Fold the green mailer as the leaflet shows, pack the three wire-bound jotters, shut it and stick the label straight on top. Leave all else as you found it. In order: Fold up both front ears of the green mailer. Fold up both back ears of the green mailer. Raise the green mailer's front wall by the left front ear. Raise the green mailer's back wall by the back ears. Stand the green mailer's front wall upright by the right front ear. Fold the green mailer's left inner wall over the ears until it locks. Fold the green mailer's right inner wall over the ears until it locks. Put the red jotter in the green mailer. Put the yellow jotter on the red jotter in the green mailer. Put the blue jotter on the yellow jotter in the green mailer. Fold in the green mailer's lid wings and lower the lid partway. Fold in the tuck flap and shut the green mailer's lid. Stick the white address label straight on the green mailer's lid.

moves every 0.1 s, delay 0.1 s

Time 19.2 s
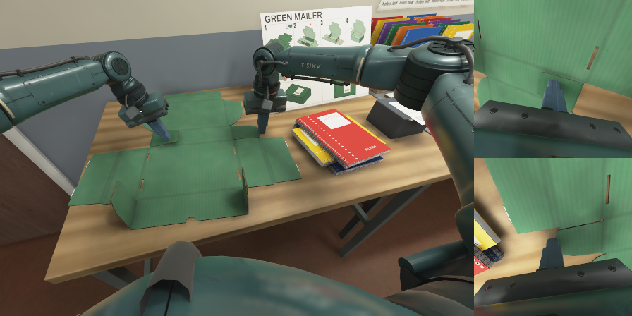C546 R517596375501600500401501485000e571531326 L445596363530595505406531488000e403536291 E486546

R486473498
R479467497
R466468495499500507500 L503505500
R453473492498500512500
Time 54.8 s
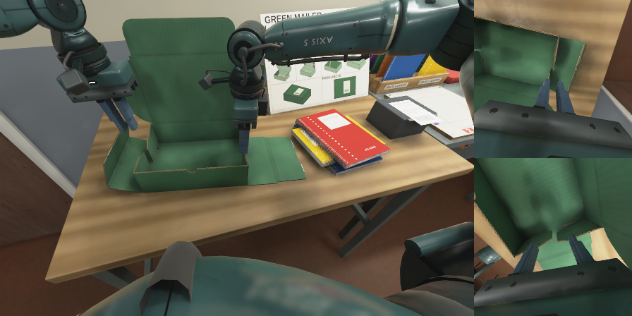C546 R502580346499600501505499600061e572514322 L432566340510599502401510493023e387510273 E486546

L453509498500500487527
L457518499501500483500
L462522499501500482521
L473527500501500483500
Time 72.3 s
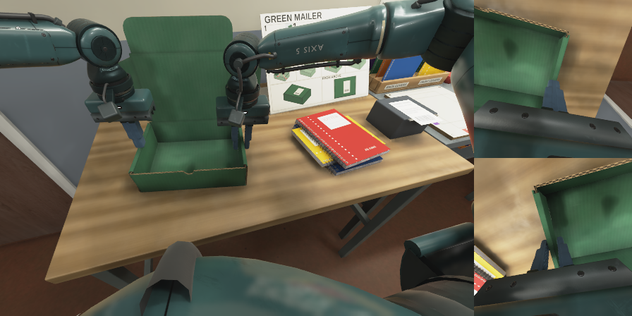C546 R501581346499600500400500491018e570513322 L439580340498600500400499491000e396509281 E486546

R501487502500499494500e490488498
R500502501500499493500
R500511501
R500515501
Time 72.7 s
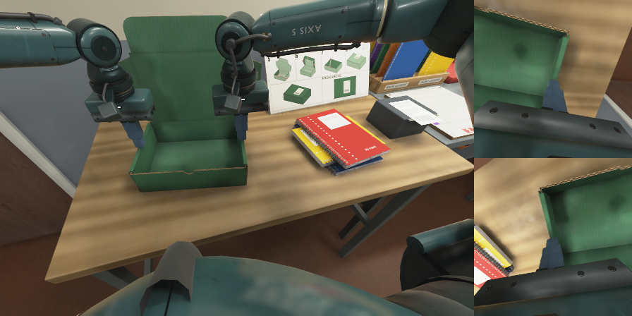C546 R501578346506600501401506490000e567510322 L439580340499600500400499491000e396510281 E486546

R500519501
R500522501
hold
hold
hold
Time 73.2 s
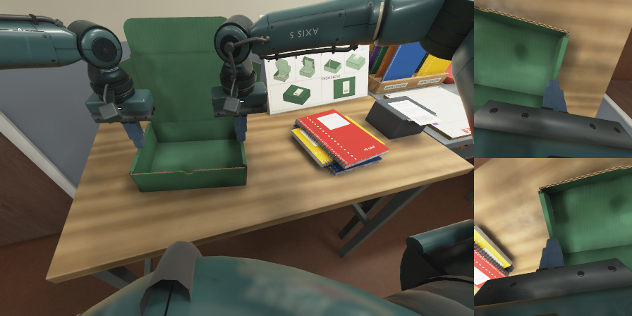C546 R501578347506600501401506490000e566510323 L439580341498600501400499491000e396510282 E486546

R503524501
R504525501
hold
R504525501
hold
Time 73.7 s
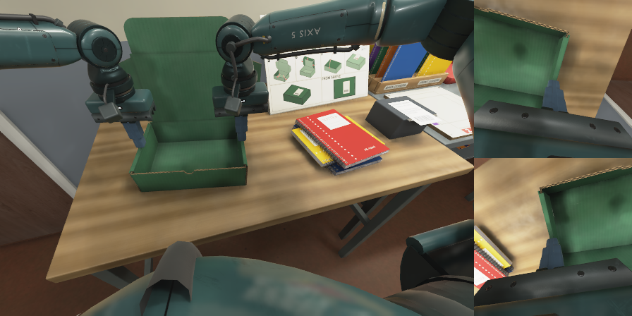C546 R501578347505600501401505490000e567511323 L439580341499600501400499491000e396510282 E486546

hold
R503518501499501500510
R502510501499501502520
R501503501499500504500
R497496500500500505516
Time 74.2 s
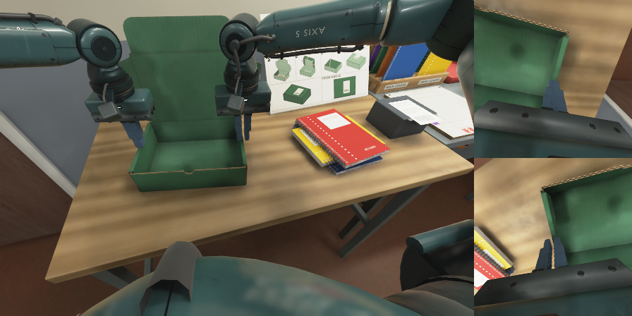C546 R502578347502600500400502491017e569511322 L439580340498600501400498491000e396509281 E486546

R496495501
R498498501500500501500
R499515501
R500530501
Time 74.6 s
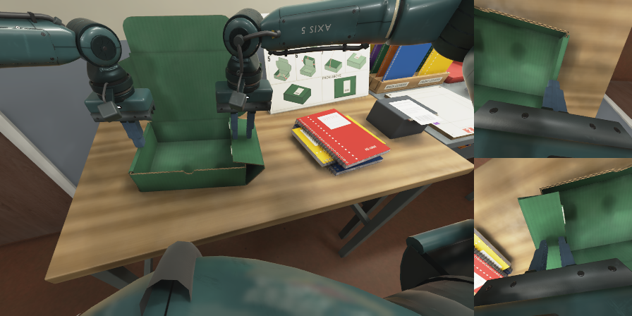C546 R501578346499600500400499491022e570512322 L439580340499600500400499491000e396509281 E486546

R501539500e497512505
R502549500499500498478
R499503503499500500500 L499503503499500500500
R500503504
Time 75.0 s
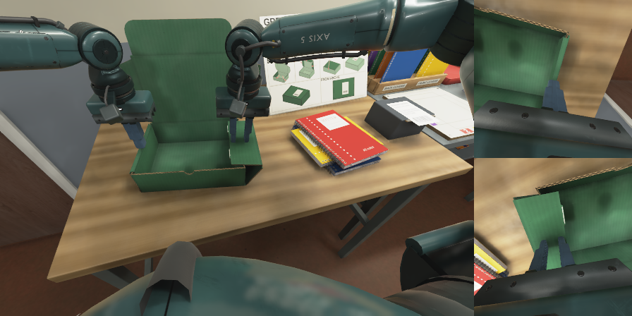C546 R500579347496600501401496491010e571512323 L439580341499600501400499491000e396510282 E486546

R500505505501500500512
R502505500 L500503499
hold
R500504500500500499500
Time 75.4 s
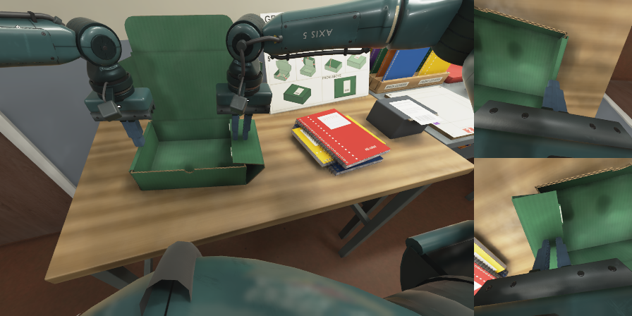C546 R500578347496600501401496491021e572512322 L439580341498600501400498491000e396509281 E486546

hold
R499501500500500499491 L500504501
R500490500500500500500 L500507501
R503479500500500502510 L500509501
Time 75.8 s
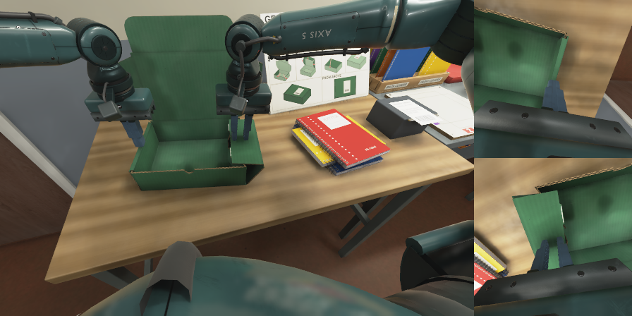C546 R500577347496600501400497491012e571511321 L439580341498600500400498491000e397510281 E486546

R510480501499500508500 L500510501
R515489501498500514527
R518496502497501517500
R517498502497501517524e541514484
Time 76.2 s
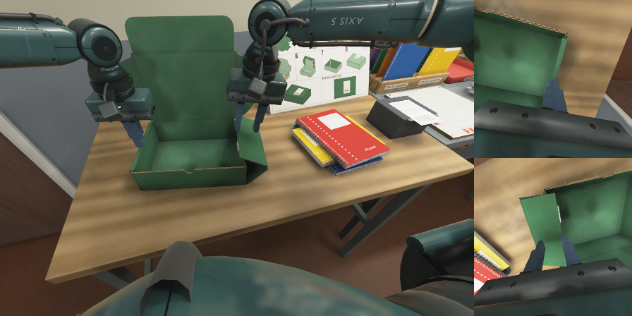C546 R505571347479598500403479491043e584514317 L439580341498600501400498491000e396510281 E486546

R516499502497501517500
R515499502498500517515
R511503501498500516500
R507506501498500515507
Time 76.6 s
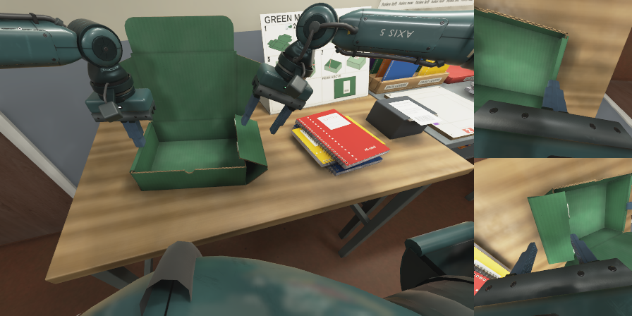C546 R511571347456590497410456493067e599521310 L439580341498600501400498491000e396510281 E486546

R504508501498500514500
R503509502499500514506
R502509501499500514500
R502508501499501512500
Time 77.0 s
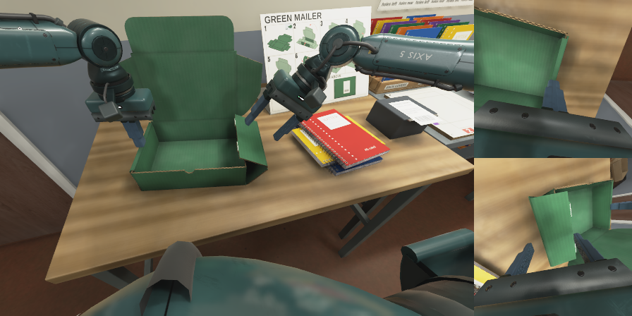C546 R513574348439579495421439494080e606529305 L439580341498600501400498491000e396510281 E486546

R502505501499500507500
hold
hold
R499501501
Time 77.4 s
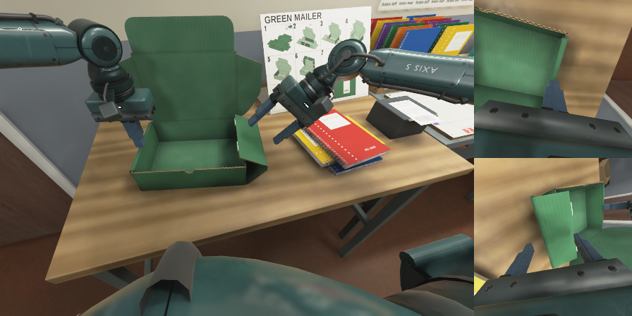C546 R513575348434575495425434494080e608531304 L439580341498600501400498491000e397510281 E486546

hold
hold
R500502501
hold
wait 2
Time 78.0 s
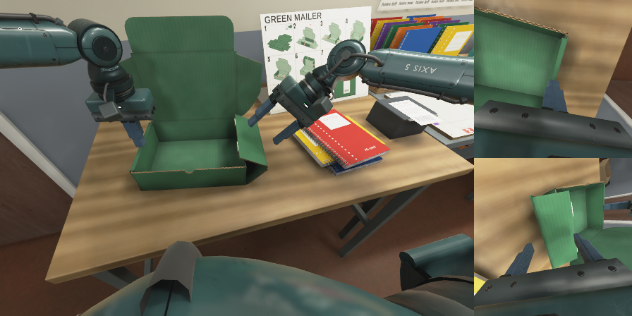C546 R514575348434575495425434494080e608531304 L439580341498600501400498491000e397510281 E486546

R493507500
R487514499
R484518498
R483515499500501499492
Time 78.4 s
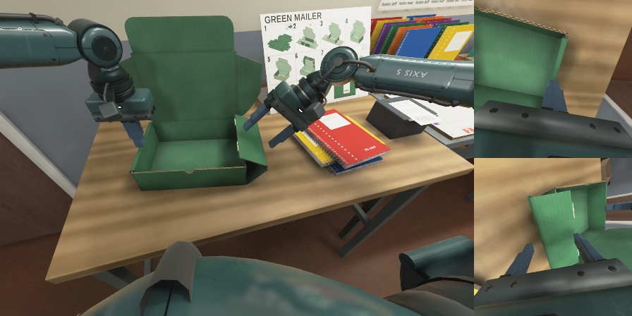C546 R509580347434575495425434494080e606532306 L439580341498600501400498491000e397510281 E486546

R479504498500501497500e485492513
R475493498500500493482e478482517
R477492499501500488500
R482499500501500484492
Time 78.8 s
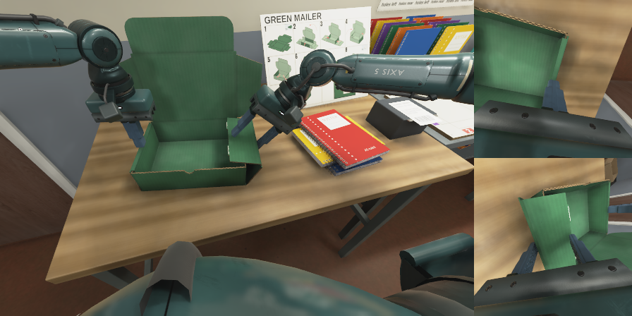C546 R500579346442581496419441494061e597527313 L439580341498600501400498491000e397510281 E486546

R487503500501500482500
R491505501501500481500
R494505501502500482500
R497506501502500483500
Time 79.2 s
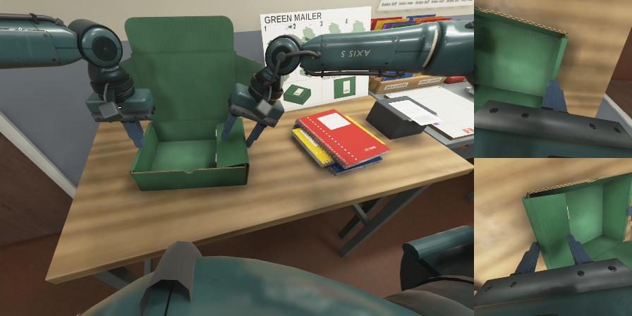C546 R496581346465594497407465493055e584519319 L439580341498600501400498491000e397510281 E486546

R499506501501500484500
R500507501501500484497
R500510501501500484500
R500514501501500485485
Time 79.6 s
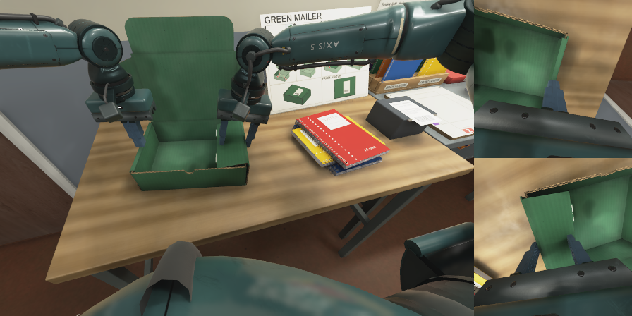C546 R496583346488599499401488493053e572514322 L439580341498600501400498491000e396510281 E486546

R503524501501500488500e476500506
R504530501500499492500e485505505
R503524500
R502510501500500499490
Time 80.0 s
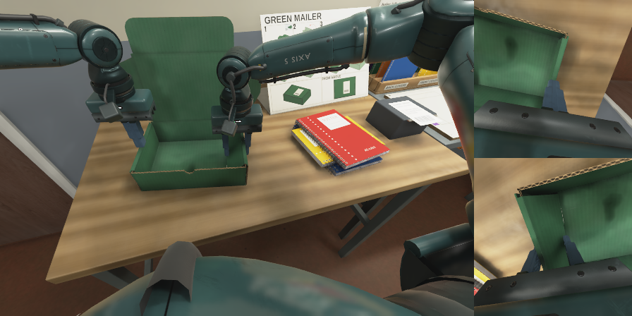C546 R498592346501600500400501493040e565515324 L439580341498600501400498491000e397510281 E486546

R504503501500500500482
R505501501500500500490
R505501501500500501490
R507501501500500500490
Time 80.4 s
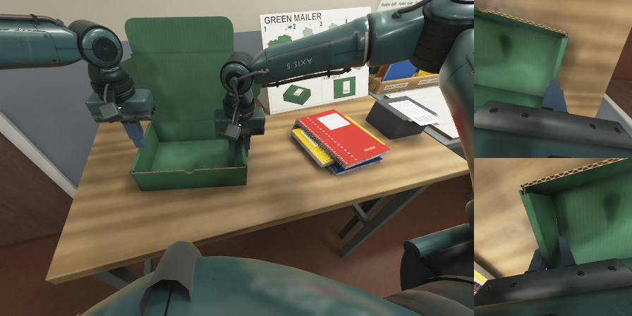C546 R500593346501600500400501493022e567515324 L439580341498600501400498491000e397510281 E486546

R506501501500500500490
R503501501500500499492
hold
R500501501499500499495
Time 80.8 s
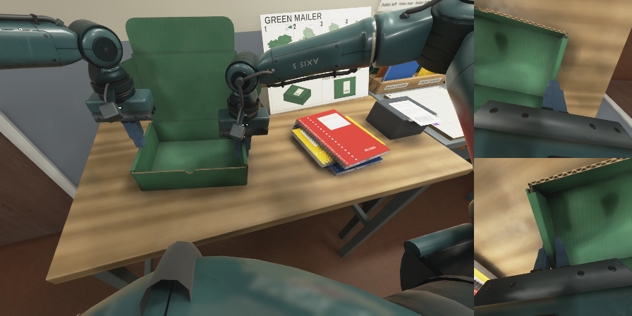C546 R501592346500600500400500493010e568515324 L439580341498600501400498491000e396510281 E486546

R500501501499500499495
R500501501500500499495
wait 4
L499510500
R501501501
hold
hold
R501505501
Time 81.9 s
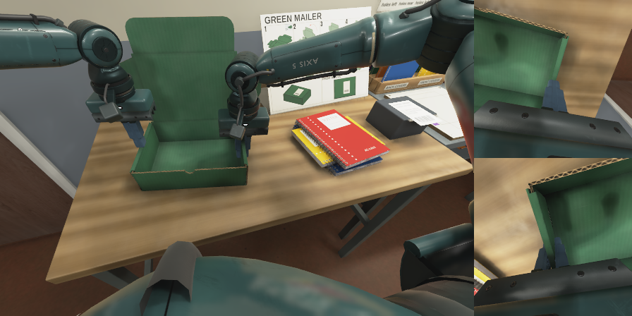C546 R501592346501600500400501493009e568515324 L439580341498600501400499491000e396510281 E486546

R501508501
R501512501
R501515501
R501516501
hold
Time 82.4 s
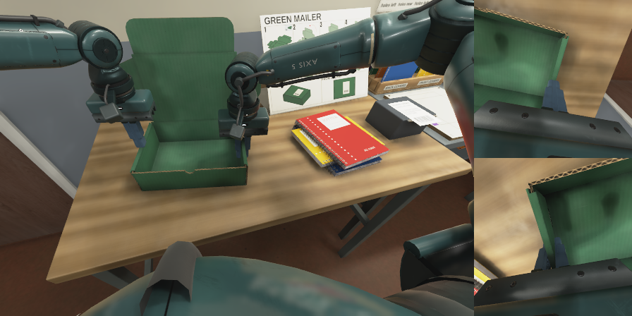C546 R501593347501600501400501493009e568516324 L439581341498600501400499491000e396510282 E486546

hold
hold
R503516501
R505518501
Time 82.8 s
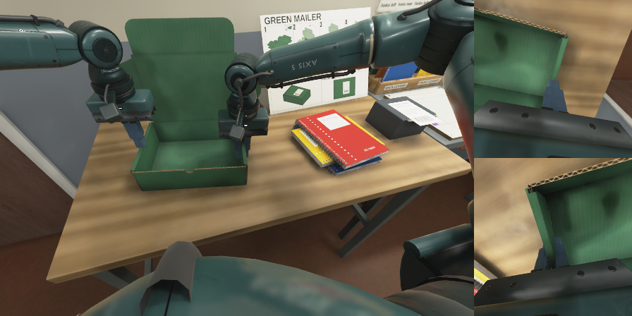C546 R501593347501600501400501493009e568516324 L439580341498600501400499491000e396510282 E486546

R506520501
R508522501
hold
hold
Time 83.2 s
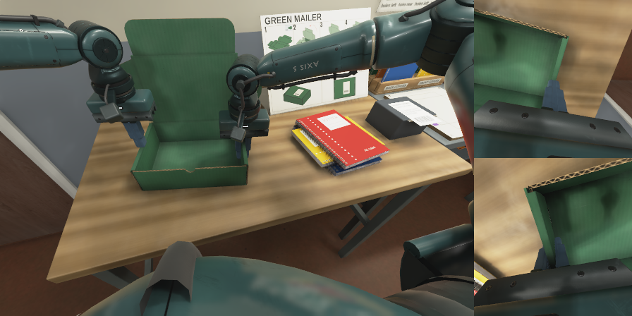C546 R502594347500600502400500493010e569516324 L439580342499600502400499491000e397510282 E486546

hold
R504517500498500499510
R501515500
R498507501
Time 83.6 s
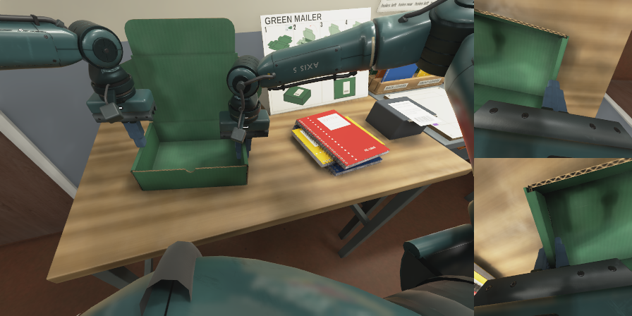C546 R502597346501600500400501493018e569517324 L439580341499600501400499491000e396510281 E486546

R497500501
R497499501
hold
hold
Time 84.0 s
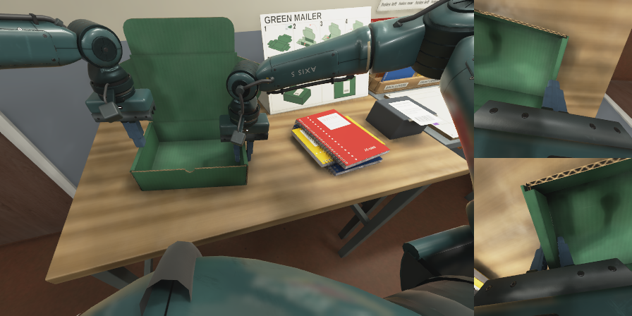C546 R502596346501600500400501493019e568517324 L439580341498600501400499491000e396510281 E486546

hold
R500484501
R500467502500499500500
R499456503e503478492
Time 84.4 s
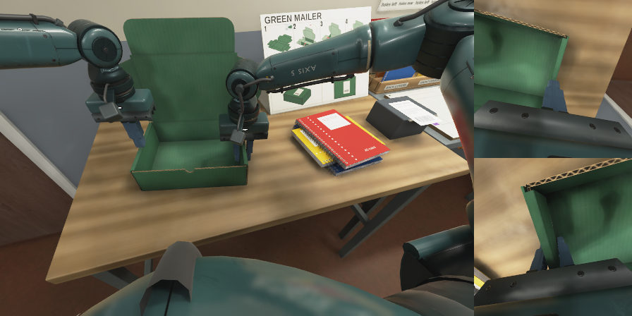C546 R502592346501600500400501493019e569514323 L439580341498600501400498491000e396510281 E486546

R500459502499499499481
R500474501500500495500
R500494501500500493500
R500508501500500494500
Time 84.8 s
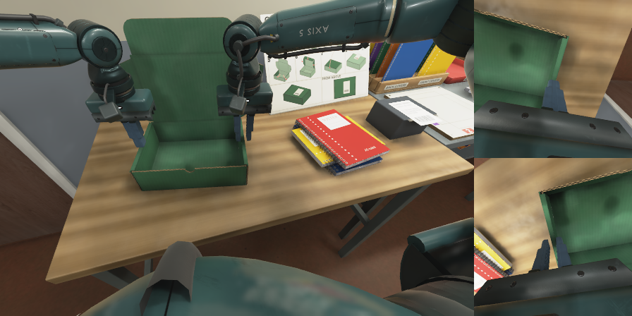C546 R502578347505600501400505492005e567508321 L439580341498600501400498491000e396510281 E486546

R500514501
R501517501
R501522501
R502522501
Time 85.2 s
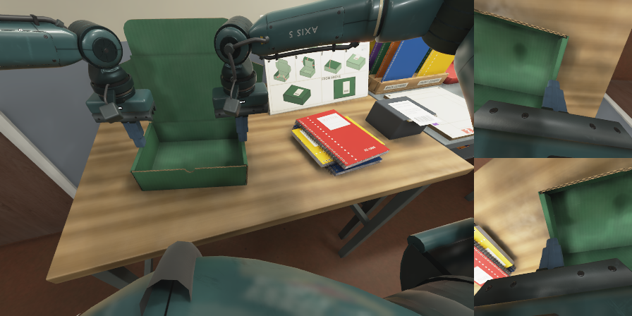C546 R501579347507600501401508492000e566509322 L439580341498600501400499491000e396510282 E486546

R502522501
hold
hold
R503508499499500502500 L500500499498501499500
R503495496498499505500 L500491495498501498500
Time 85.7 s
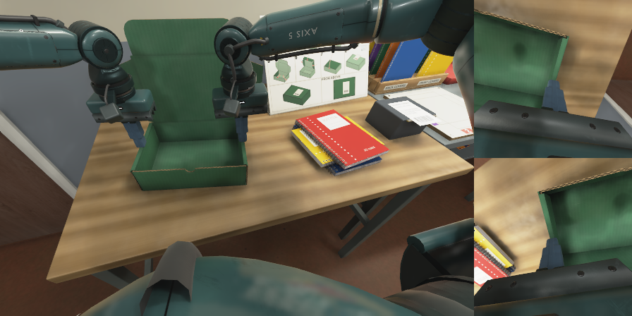C546 R502579347507600501401507492000e567509322 L439580341499600501400499492000e396510281 E486546

R502488486499498505500 L500486482499499498500
R499484475500496504500e513489492 L500486467500496499500e484486479
R498490468500495502500e509489493 L499492457500494500500e481486475
R498497467499494501500e506492495 L498497454500494500500e480489473
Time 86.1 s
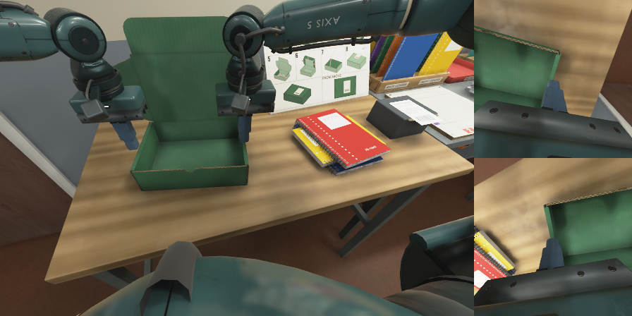C546 R502574338501600500401501487000e572506319 L439575329500600500401500487000e390505273 E486546

R499499467500494500500 L499498453499494500500e480492473
R498499466500494500500 L499498453499493500500e481494473
R498499468500494500500 L499498456499493500500e484496475
R499500472499495500500 L499499462499495500500e487497478
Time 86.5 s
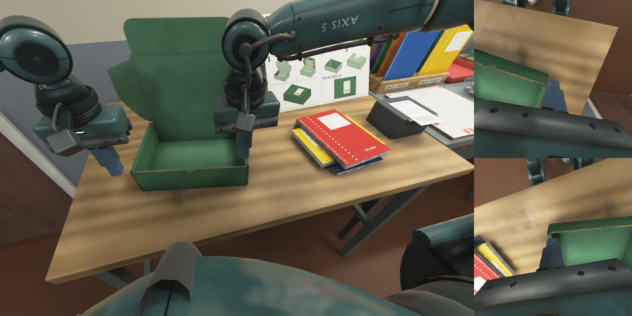C546 R501574324501600500402501478000e573503317 L438574310500600500402501478000e383503262 E486546

R500500484 L499500477499497500500
R500500494
hold
hold
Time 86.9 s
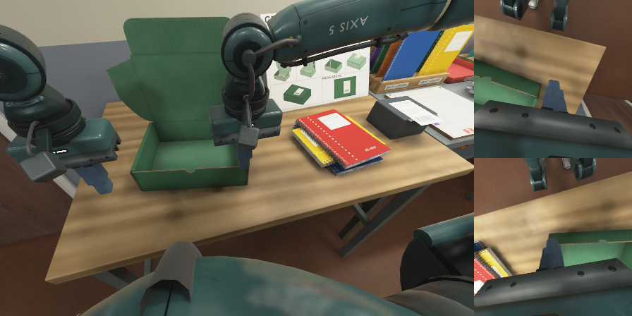C546 R501573320501600500403501476000e573502317 L438574304501600500403500475000e381502258 E486546

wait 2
L500500499
R499500499
hold
L500500500
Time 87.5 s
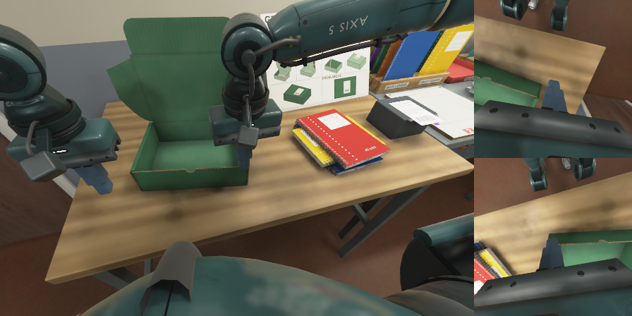C546 R501573319501600500403501476000e573502317 L438574304501600500403500476000e381502258 E486546

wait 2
B500499499
B501496496
B502491492
B503486488
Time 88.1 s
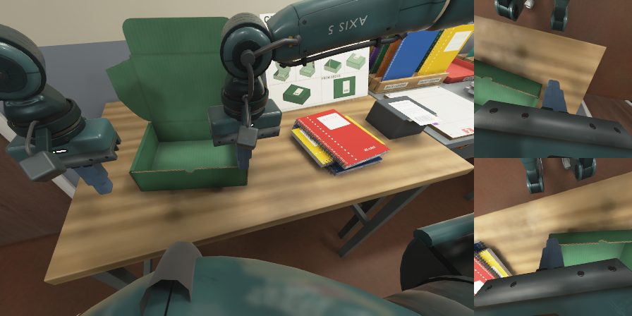C546 R501573319501600500403501476000e574502317 L438574304501600500403501476000e381502259 E486546

L501500500 B504482485
B505478481
B506474477
B506470474
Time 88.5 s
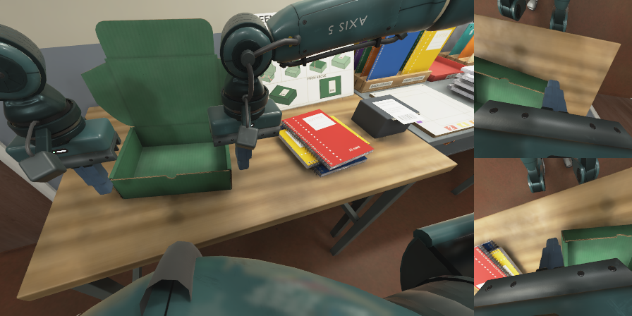C546 R501573319501600500403501476000e575502317 L438574304501600500403501476000e382502260 E486546

B507467472
B507464470
B508463468
B508461467
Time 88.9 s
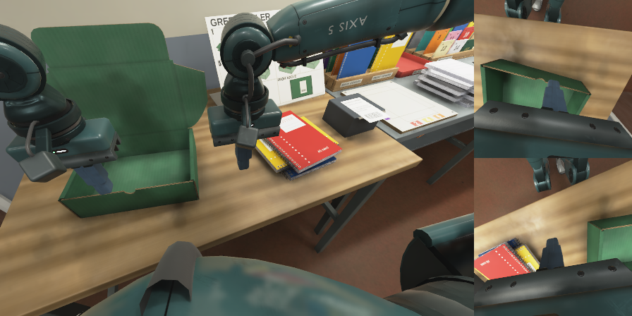C546 R501573319501600500403501476000e576502317 L438574304501600500403500476000e383502260 E486546

B508460466
B508460466
B508461466
B508462467
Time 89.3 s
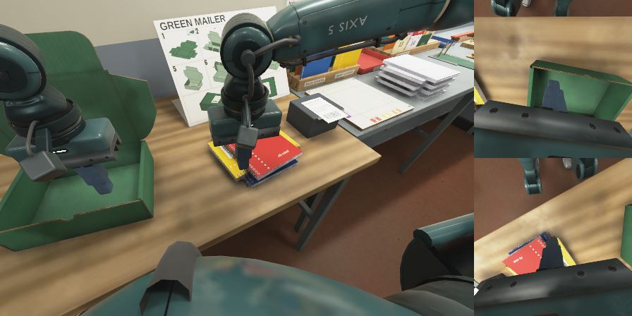C546 R501573319501600500403501476000e576502317 L438574304500600500403500476000e383502260 E486546

R500500500 B507464468
B507465470
B506468473
B506471475
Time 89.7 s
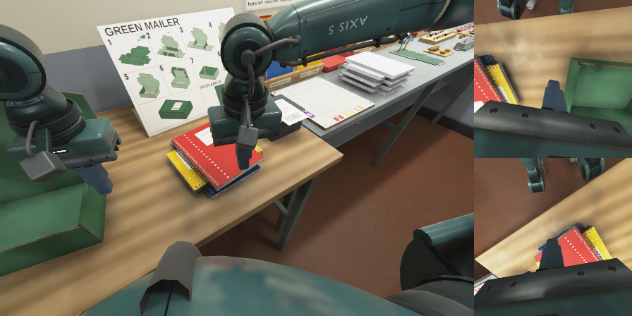C546 R501573319501600500403501476000e576502317 L438574304500600500403500476000e382502260 E486546

B505475478
B505479482
B504483485
B503487489
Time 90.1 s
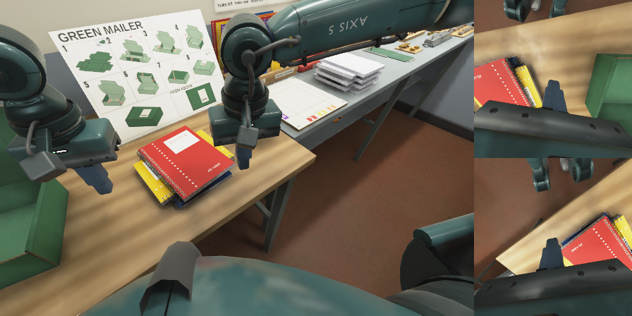C546 R501573319501600500403501476000e574502317 L438574304500600500403500476000e381502259 E486546

B502492493
hold
hold
hold
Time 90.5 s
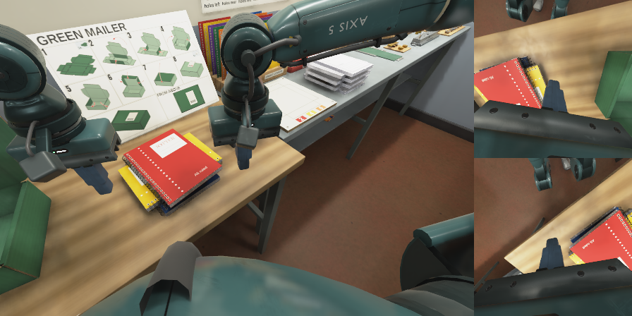C546 R501573319501600500403501476000e573502317 L438574304500600500403500476000e380502258 E486546

hold
hold
R498500500500506500500 L496499513500506500500
R497500500500512500500 L492499526500512500500
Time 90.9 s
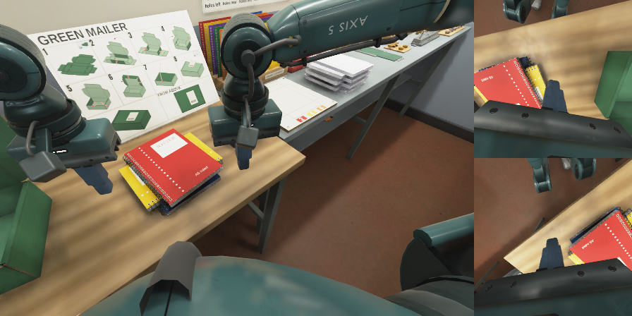C546 R501573319501600500403501477000e573502317 L438574304500600500403500476000e381503259 E486546

R495500499500516500500 L491500534500516500500
R494500497500518500500 L491500536500518500500
R493500495500518500500 L492499537501518500500e510505517
R492500495500518500500 L493500536501518500500e511504517
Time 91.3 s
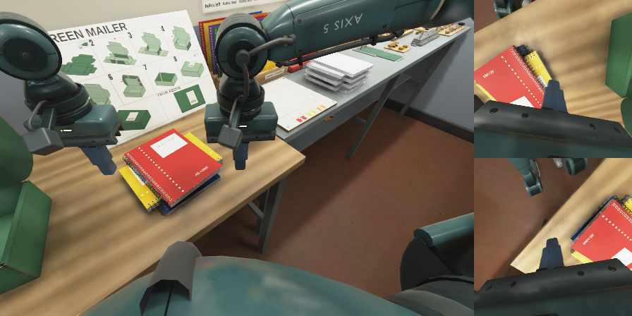C546 R498573319501600500400501500000e570501317 L434573318500600499400500500000e384506266 E486546

R491500495500518500500 L495500536501518500500e512506519
R489500495500518500500 L496500535500519500500e513507520
R487500496500518500500 L498500535501519500500e515507520
R486500496500518500500 L499500535501519500500e517507520
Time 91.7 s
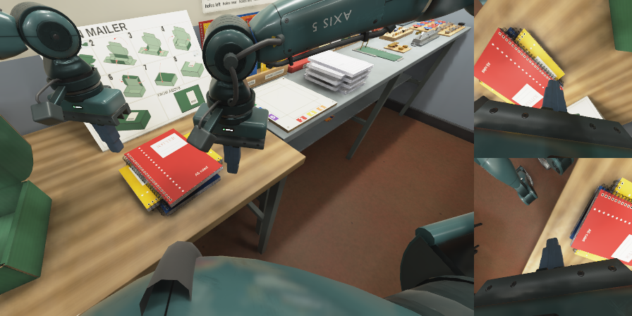C546 R494574316501600500403501526000e565498316 L432573333500600499403501526000e389509274 E486546

R485500496500518500500 L500500535501518500500e519508521
R484500497500518500500 L502500534501518500500e520509521
R482500498500519500500 L503499533501518500500e522509521
R482500498500518500500 L504499532501518500500e523509520
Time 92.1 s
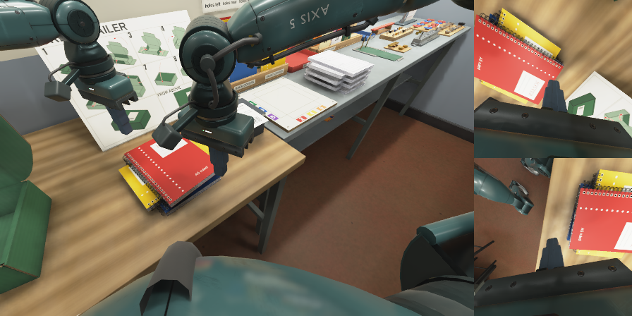C546 R488573315501600500414501550000e557496316 L432573347501600499413501550000e398512283 E486546

R482500499500517500500 L504500530501517500500e524509519
R485500500500514500500 L504500525501515500500
R490500500500509500500 L503500515500509500500
L501500506
